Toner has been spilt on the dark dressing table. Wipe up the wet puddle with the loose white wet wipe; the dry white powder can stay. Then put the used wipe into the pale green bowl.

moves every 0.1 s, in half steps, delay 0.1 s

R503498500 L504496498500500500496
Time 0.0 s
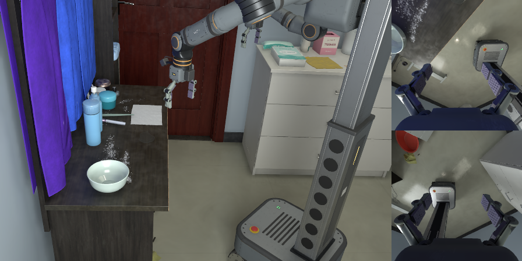C530 R579655733500600500565500576106e640615681 L498660570500600500566500575106e545558522

L498490512500496503500
R503498500 L491484536502490504500
L479474566502482507500
L469468597504474508493
L461462616502470510487
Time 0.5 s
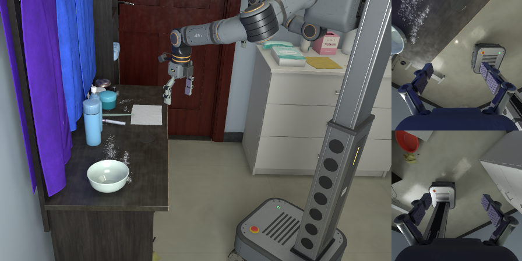C530 R579655733500600500565500576106e640615681 L494657578498600501559501581098e552578523

L456458628504468511500
L455456632503466513493
L455456632503466513500
L456456630503466513491
L456456628503466513500
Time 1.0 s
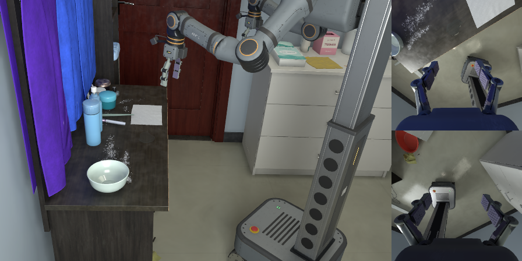C530 R579655733500600500565500576106e640615681 L485649604490599502538502592078e552605551

L456456625503464513489
L459458622504462514500
L458460619504462514492
L458460619504466514500
L457460620503470513494
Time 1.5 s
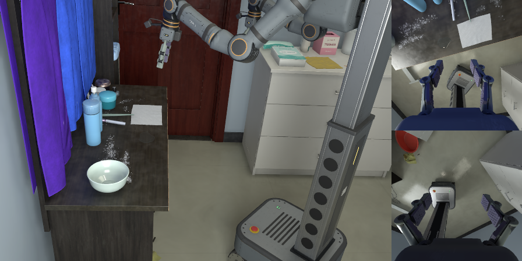C530 R579655733500600500565500576106e640615681 L475642629482598501513502599062e549607583

L457462623503472513500
L460464617504474511495
L464470606502476510500
L473476579502482510500
L486484545
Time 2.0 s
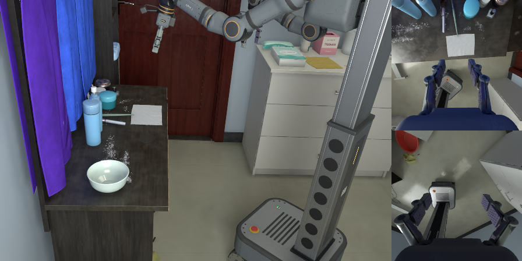C530 R579655733500600500565500576106e640615681 L467635653476597498495501600053e546596606

hold
hold
hold
hold
hold
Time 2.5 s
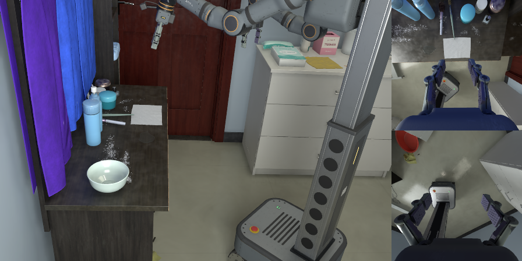C530 R579655733500600500565500576106e640615681 L466634655474596498493500600053e546594608

hold
hold
L505496497
hold
hold
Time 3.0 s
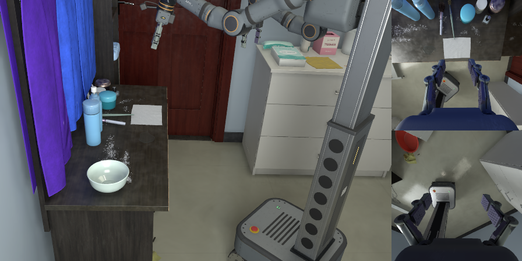C530 R579655733500600500565500576106e640615681 L466634655474596498493500600053e546595608

hold
hold
R501500498 L501500498
R501506498e497506503 L501506498e496500505
R503516500e497516503 L501514498e496510505
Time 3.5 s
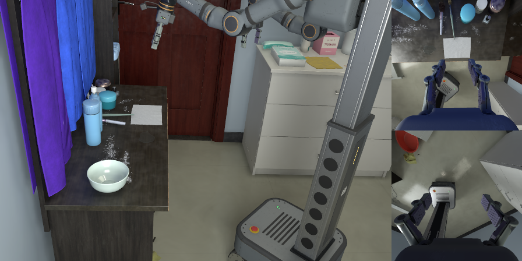C530 R579656733500600500565500576106e640615681 L466635655474596498493500600053e546595608

R503528500e497528503 L504526498e496524505
R503540500e497540503 L504538498e496536505
R501550498e497548503 L503550500e497544503
R501560498e499552502 L503560500e497550503
R501560498e499552502 L501560498e497550503
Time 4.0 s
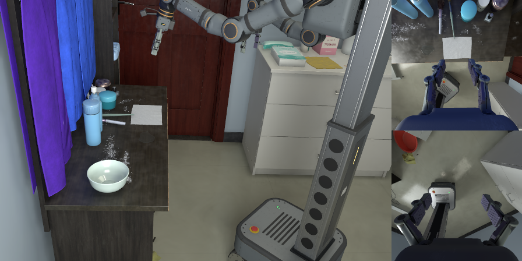C530 R579664733500600500565500576106e640624681 L466644655474596498493500600053e546603608

R501560498e499552502 L503560497e497550503
R503556500e497552503 L503556497e497548503
R504550498e497552503 L504550498e497548503
R503550500e497552503 L503550500e496546505
R501548498e497552503 L503548500e496546505
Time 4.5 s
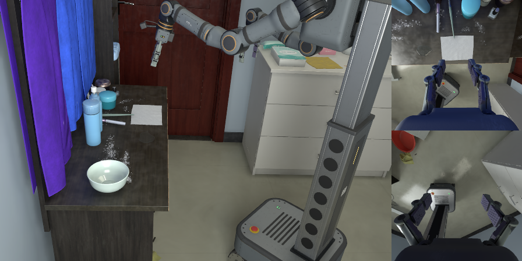C530 R579676733500600500565500576106e640635681 L466656655474596498493500600053e546614608

R501552498e497552503 L503550500e496548505
R501550498e497552503 L501548498e497548503
R501552498e497552503 L503552497e497548503
R501550498e497550503 L503550497e497548503
R503550500e497550503 L504550498e497546503
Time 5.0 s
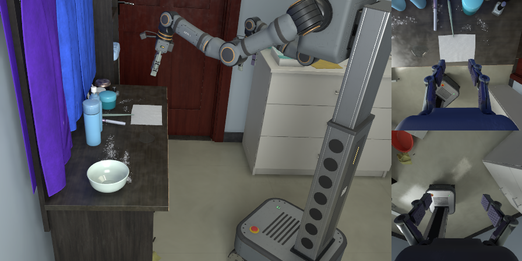C530 R579687733500600500565500576106e640646681 L466667655474596498493500600053e546625608

R503548500e497550503 L503546500e496546505
R503550500e497550503 L503548500e496546505
R501552498e497552503 L503550500e497546503
R501552498e497552503 L503552497e497548503
R501552498e497552503 L503552497e497548503
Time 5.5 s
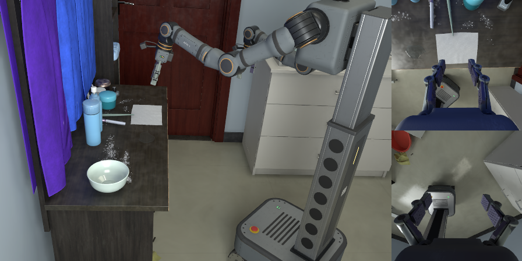C530 R579698733500600500565500576106e640657681 L466678655474596498493500600053e546636608

R501550498e497552503 L503550497e497548503
R501550498e497552503 L503550500e497548503
R501550498e497552503 L503550500e497548503
R503550500e497552503 L503550500e496548505
R503550500e497552503 L501550498e497548503
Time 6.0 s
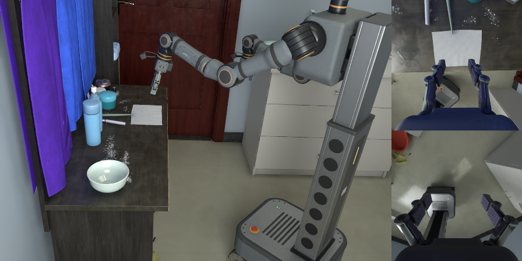C530 R579709733500600500565500576106e640668681 L466689655474596498493500600053e546647608

R503546500e497552503 L501546498e496548505
R501540498e496552505 L501538498e495546503
R501528498e495538503 L501528498e495534503
R501516498e496522505 Le497518503
L504506498500498500500
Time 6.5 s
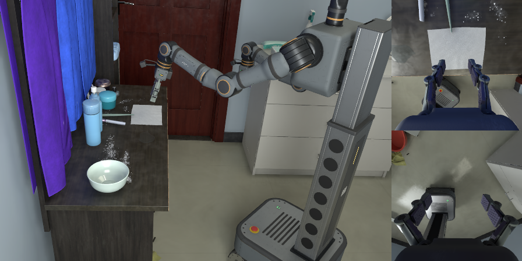C530 R579717733500600500565500576106e640677681 L466696655474596498493500600053e546657608

hold
hold
hold
hold
L491522498
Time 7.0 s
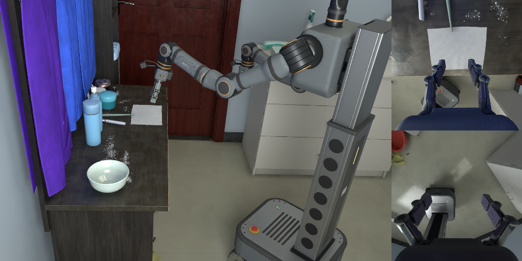C530 R579718733500600500565500576106e640677681 L466697655474596498492500600053e546657608

L481546497
L473570495
L470578496
L474570497
L484558497
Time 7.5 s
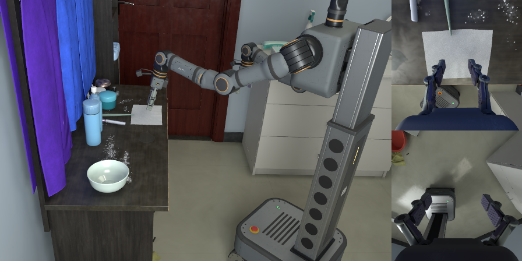C530 R579718733500600500565500576106e640678681 L461710654474597497492501600053e543652609

L491546498
L498538499
L501524498
hold
L504508498
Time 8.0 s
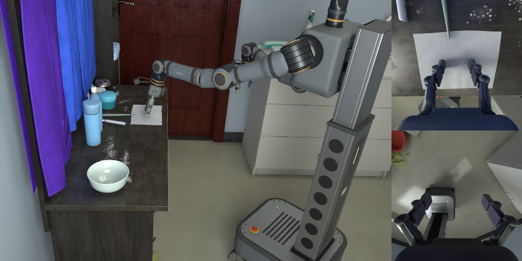C530 R580717733500600500565500576106e640677681 L460716654474596497492501600053e541649611

hold
hold
R500498500 L504508498501500498490
L504508498501500498490
L504508498501500498490
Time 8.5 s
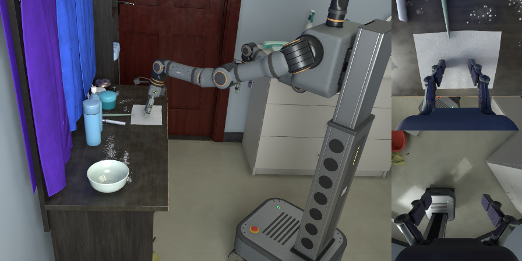C530 R580717733500600500565500576106e640677681 L460716654474596497492501600053e541648611

hold
hold
hold
L504508498503500500490
L504510495503500500490
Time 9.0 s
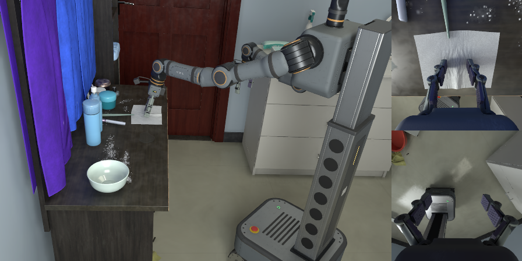C530 R580717733500600500565500576106e640677681 L459716654474596497492501600041e541648611

L505510497503500500490
L504510498500500500490
L504510498501502498490
L504510501501502498490
L504510498501500498490
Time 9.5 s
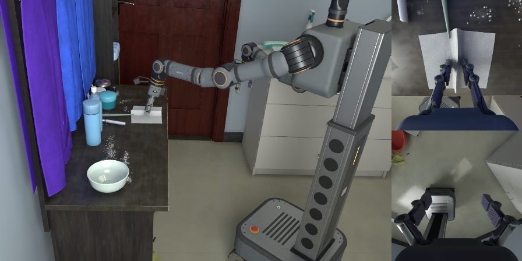C530 R580717733500600500565500576106e640677681 L459716654474596497493501600020e541648611

L504510498501500498490
L506510499503500500492
L506510499503500500495
hold
L505508497500500500500
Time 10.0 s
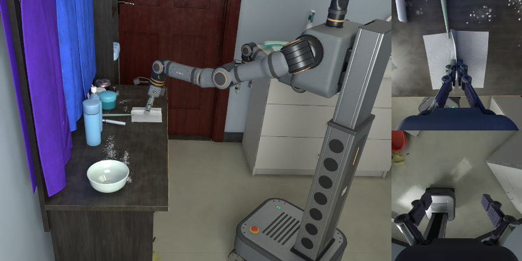C530 R580717733500600500565500576106e640677681 L459716654474596498493500600002e541649610

hold
hold
hold
hold
hold
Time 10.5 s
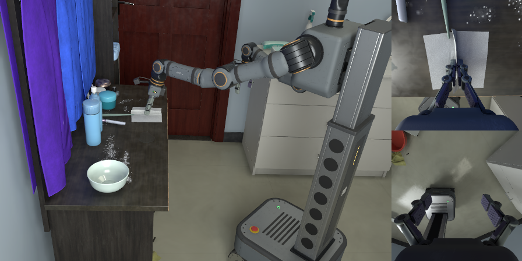C530 R580717733500600500565500576106e640677681 L459716654473596498493500600002e541649610

hold
hold
hold
hold
hold
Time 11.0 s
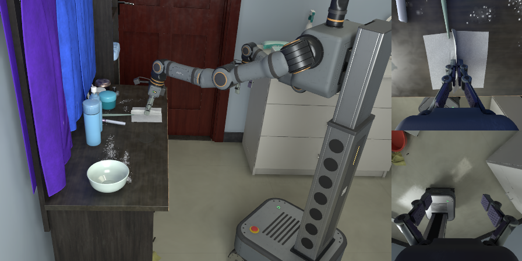C530 R580717733500600500565500576106e640677681 L459716654473596498493500600002e541649610

hold
hold
hold
hold
hold
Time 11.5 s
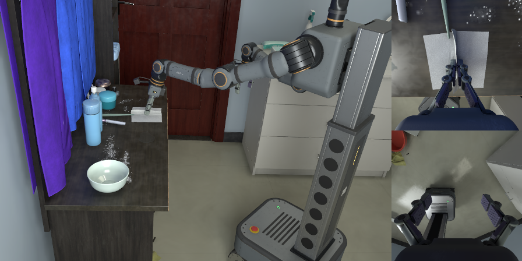C530 R580717733500600500565500576106e640677681 L459716654473596498493500600002e541649610

hold
hold
hold
hold
hold
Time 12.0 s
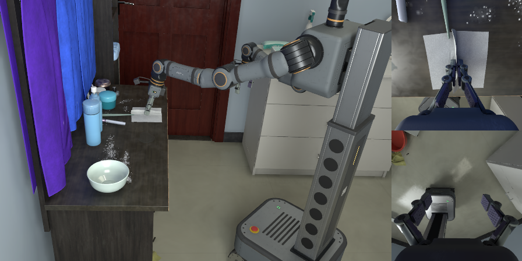C530 R580717733500600500565500576106e640677681 L459716654473596498493500600002e541649610

hold
hold
hold
hold
hold
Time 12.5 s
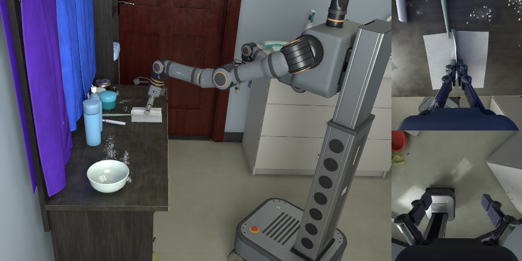C530 R580717733500600500565500576106e640677681 L459716654473596498493500600002e541649610

hold
hold
hold
hold
hold
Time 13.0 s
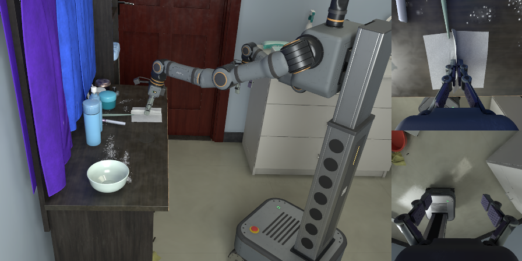C530 R580717733500600500565500576106e640677681 L459716654473596498493500600002e541649610

hold
hold
hold
hold
L506490484
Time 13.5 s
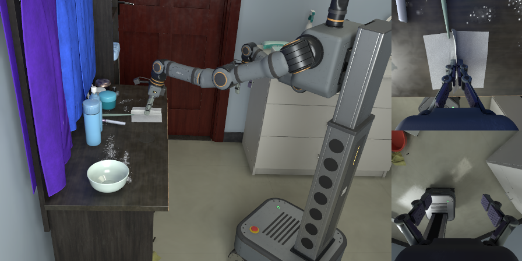C530 R580717733500600500565500576106e640677681 L459716654473596498493500600002e541649610

L508470465
L510438441
L514414423501500498500
L517414405502500491500
L516434393500500484500
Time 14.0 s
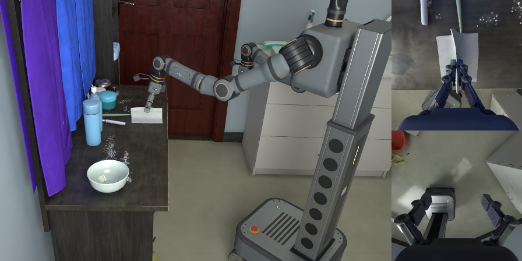C530 R579717733500600500565500576106e640678681 L461705643475597499493499600002e544659600

L514484389501500480500
L513532391499500479500
L513568391501500477500
L514578389501500477500
L513562381502500478500
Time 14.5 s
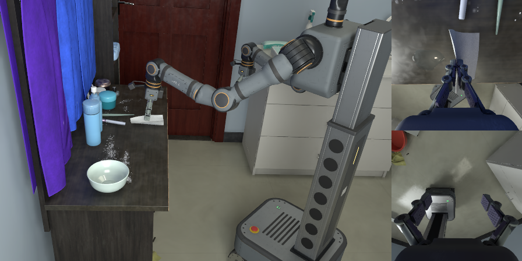C530 R579718733500600500565500576106e640677681 L463711621489599499493500600002e541662583

L513542372502500478500
L512520367498500483500
L513504362495500491500
L513488365491498495500
L512474367491500498500
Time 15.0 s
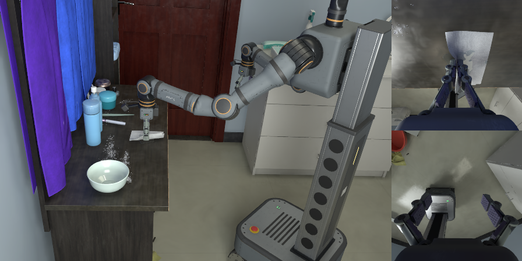C530 R579718733500600500565500576106e640677681 L465716594499600498493502600002e541661564

L506444383491500498500
L504418399493500499500
L502402416493500499500
L500410435
L495460481
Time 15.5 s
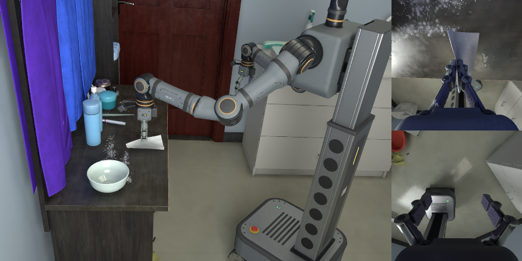C530 R579717733500600500565500576106e640677681 L465701573500600493493507599002e540652546

L491518529501500498500
L488566573504500498500
L486586598506500499500
L486580616506500502500
L487562628507500504500
